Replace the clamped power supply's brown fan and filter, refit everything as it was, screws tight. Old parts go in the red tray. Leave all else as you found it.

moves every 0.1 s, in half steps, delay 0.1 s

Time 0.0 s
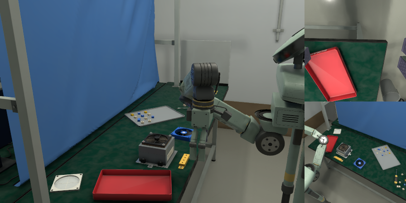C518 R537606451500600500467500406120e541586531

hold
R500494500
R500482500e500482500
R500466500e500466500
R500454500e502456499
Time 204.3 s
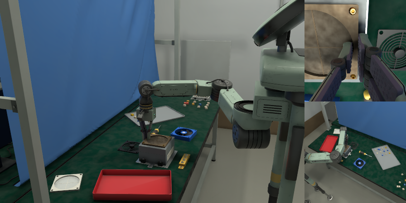C518 R490649570500600500406500535007e580593574

hold
hold
hold
hold
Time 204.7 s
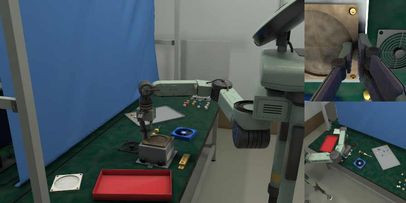C518 R490649570500600500406500535007e580593574

R500484500
R499466498
R498444482500498500500
R494436458500494500500
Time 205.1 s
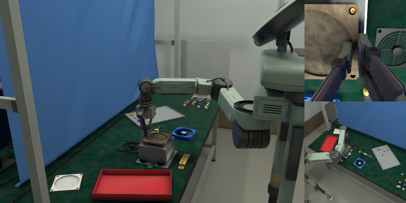C518 R490643569500600500406500535007e580590573

R489448423500490500500
R487470397500486500500
R484494383499484498500
R485514379499484498500
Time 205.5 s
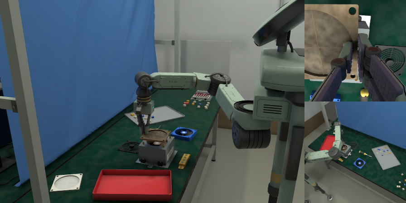C518 R488635549500600501403500526007e574585571

R485532380498484501500
R485542385498484501500
R484554387498484501500
R486564395498486501500
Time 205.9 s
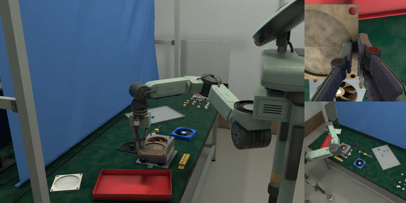C518 R484644523500600500401500514007e562587569

R487574405498488501500e436534485
R488584413498488501500e435544484
R491584435500492500500
R496580457500494500500
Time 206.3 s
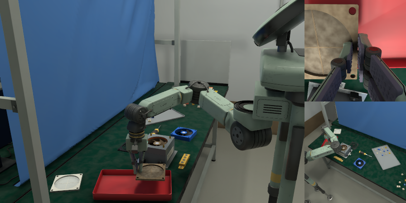C518 R482661505500600500400500506007e549594565

R499562477
R497536492
R499516498
hold
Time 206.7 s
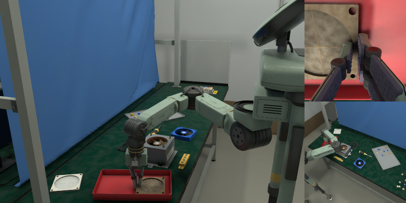C518 R482671502500600500400500505007e546599565

R501502502
hold
R500502500498500501508
R500500500
hold
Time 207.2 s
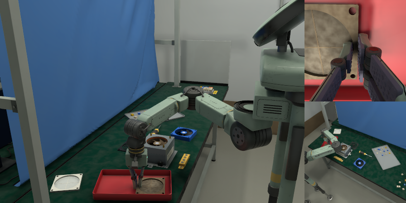C518 R482671502500600500400500505012e546599565

hold
hold
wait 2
R504476511500492500520
R510452524502482499500
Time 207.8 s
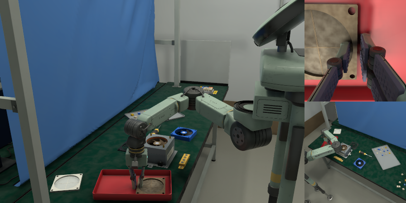C518 R482670502500600499400500504015e547598565

R521436552500464500500
R532430578500444500500
R538426595500432500500
R542428600501428497500
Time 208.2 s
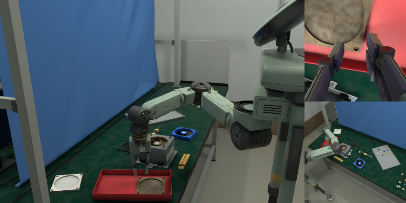C518 R487656515499600500404499472035e562593570

R542434602501428497500
R542438602500428500500
R542442602500426500500
R539450599502428499500e570482502
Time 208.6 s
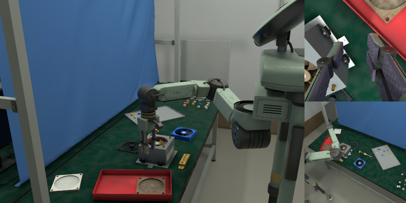C518 R496642537499600499432499427035e581592574

R530468578501442497500e552476497
R522486554501462497500
R511498528502480499500
hold
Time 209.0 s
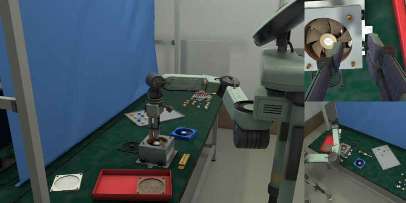C518 R502636552500600499463499407035e589590573

hold
hold
R489520497
R479538494500498500500
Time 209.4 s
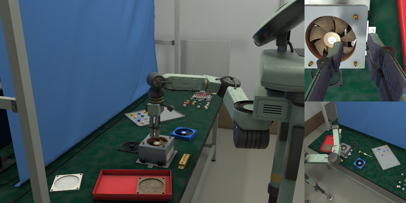C518 R502636552500600500464500407035e588590574

R477554493
R482556496
R491548497
R496536499
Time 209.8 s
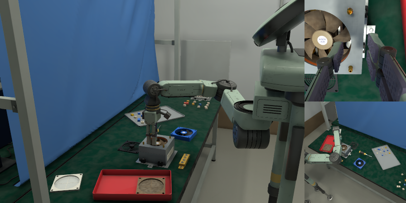C518 R498647551500600500465500406035e584596574

R499518498
R499506498
R500500500
hold
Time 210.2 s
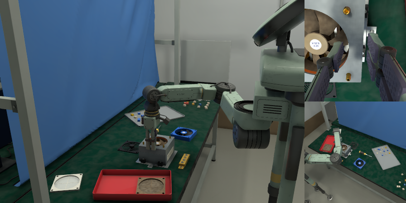C518 R498651551500600500465500406035e584597575

hold
hold
R500500500500500500483
hold
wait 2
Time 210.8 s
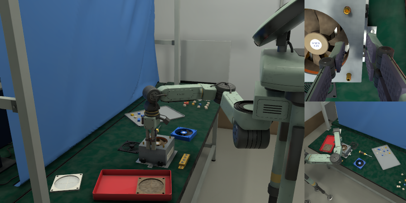C518 R498651551500600500465500406023e585597575

hold
hold
R500500500500500500494
hold
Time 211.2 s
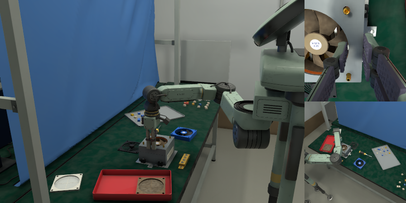C518 R498651551500600500465500406022e585597575

hold
hold
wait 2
R500484500
R500464500
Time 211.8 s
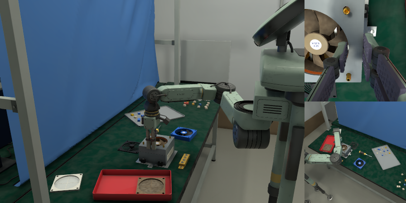C518 R498650551500600500465500406022e585597574

R500440500
R498420501
R487398498
R471388495
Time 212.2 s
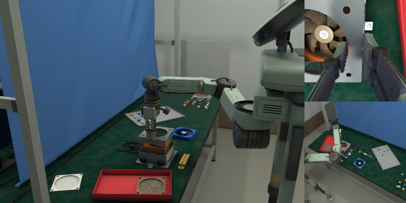C518 R496633551500600499465499406022e583588573

R442400492
R414422489
R394466485
R387508483
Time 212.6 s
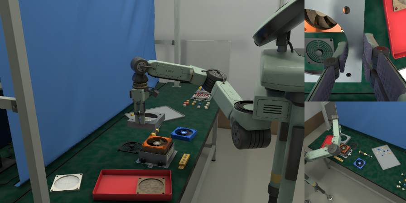C518 R479617548501600499465499406022e564580567

R390546486
R397572488
R412594489
R425606491
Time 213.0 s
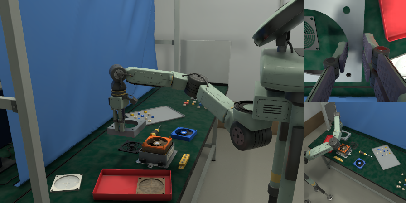C518 R458630545501600499465499406022e545586561

R441614492503502501500
R454618494
R467616496
R480604498
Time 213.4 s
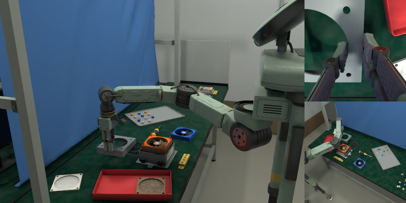C518 R447654544501600500465500406022e536598558

R491576499
R500546500
R503518501
hold
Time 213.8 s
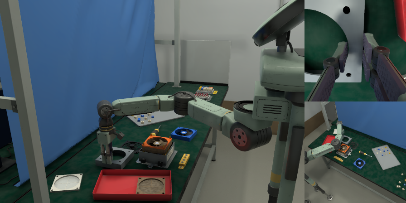C518 R446665543500600500464500407022e535603558

R500500500
R500500500
R500500500500500500510
R500500500500500500508
hold
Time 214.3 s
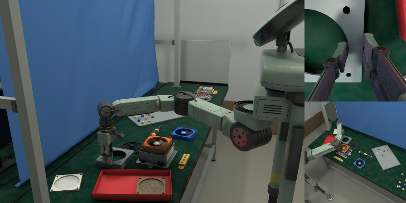C518 R446665544500600500464500407026e535603558

hold
hold
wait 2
R511474503
R525446504
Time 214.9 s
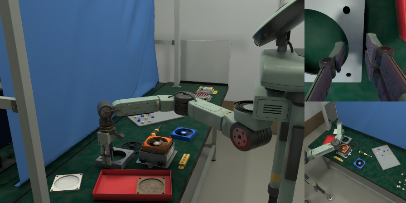C518 R446665544500600500464500407030e536602559

R556426511
R585424514
R606424520
R614430521
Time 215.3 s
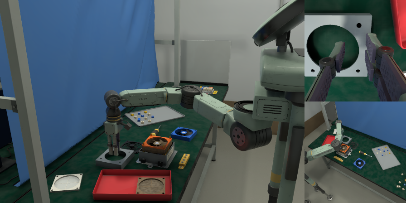C518 R460650546499600500464500407030e551594566

R619440522
R621448523
R623460522
R616472520
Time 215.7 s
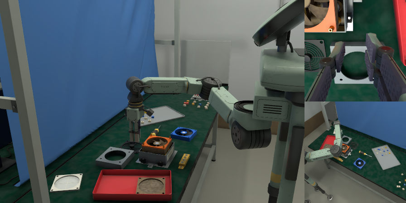C518 R486637551499600501464500407030e576588572

R590494516
R558512510
R529514505
hold
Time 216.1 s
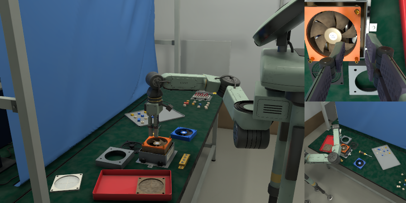C518 R502636554499600500465500407030e590590573

hold
hold
R489518497499500498490
R481538494500498500500
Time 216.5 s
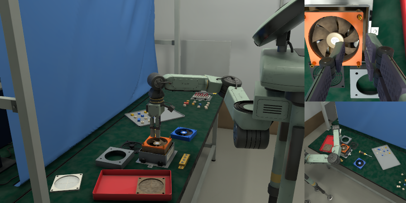C518 R503637554500600500464500407030e589590573

R479552494500498500500
R484554495
R489548497
R496540499
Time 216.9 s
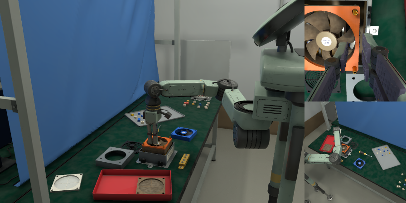C518 R499648553501600500465500406020e586595574

R500522500
hold
hold
hold
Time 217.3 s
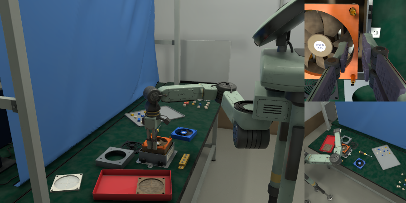C518 R498652553500600500465500406020e586597575

R500500500500500500487
hold
hold
hold
hold
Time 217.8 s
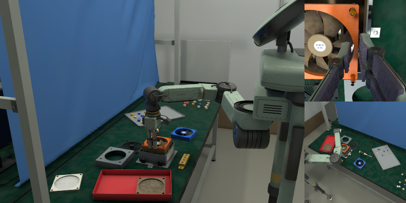C518 R498652553500600500465500406008e586597575

hold
R500500500500500500497
hold
hold
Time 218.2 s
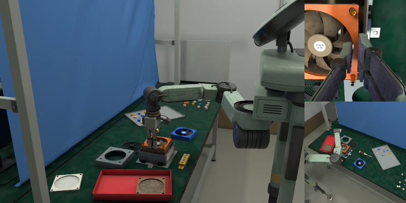C518 R498652553500600500465500406007e586597575

hold
hold
hold
R500482500
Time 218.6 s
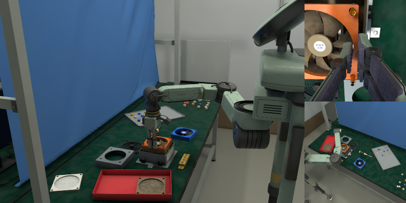C518 R498652553500600500465500406007e586597575

R500464500
R497450499
R487440498
R454432494
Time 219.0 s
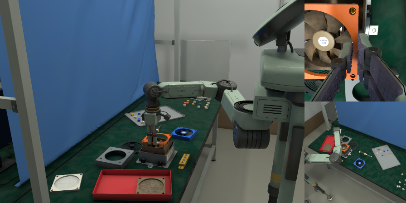C518 R498644552500600500465500406007e584592574

R418432489
R394462485
R378496482
R374532483
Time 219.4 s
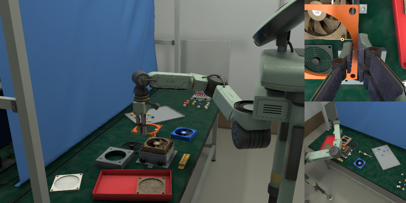C518 R480633550501600499465500406007e563587569

R383556484
R394576485
R409590486
R429602490
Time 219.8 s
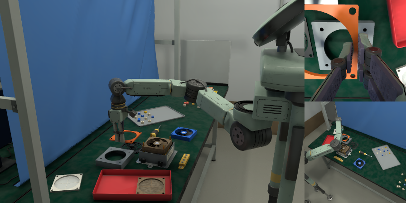C518 R456645546501600499465500406007e541594561

R454598496
R477576499
R492548501
R500524500501502502500
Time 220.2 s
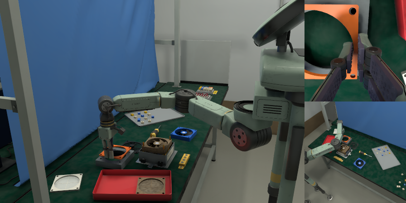C518 R447663545501600500465500406007e536602559

hold
hold
hold
R500500500500500500508
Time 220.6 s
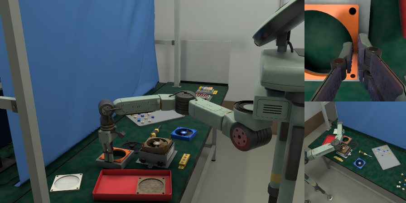C518 R447664545500600500464500407007e536603559

hold
hold
hold
hold
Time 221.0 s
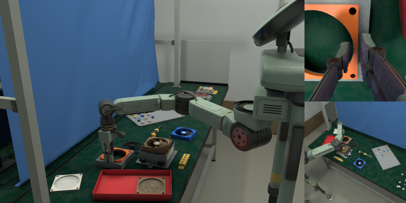C518 R447664545500600500464500407015e536603559

hold
R504478501500502500525
R516456503502506499500
R541436509503520497500
R565432516502532493500
